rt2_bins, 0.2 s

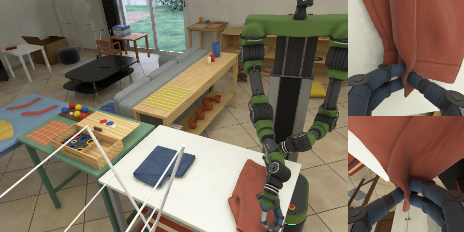R 823 32 854, 42 25 -87, -75 64 -18, 2, tips 0 -9 143, 12 10 145, -12 9 144. L 410 -35 827, -4 -31 -95, 0 -95 31, 0, tips 0 9 143, 12 -9 144, -12 -8 144. Base. Camera 1577 26 1852, -76 -40 -52, -41 91 -9

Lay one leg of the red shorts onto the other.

0 129 124 117 125 127 129 255 128 128 128 128 128 128 128 128 128 128 126 123 128 128 128 255 128 128 128 128 128 128 128 128 128 128 128 128
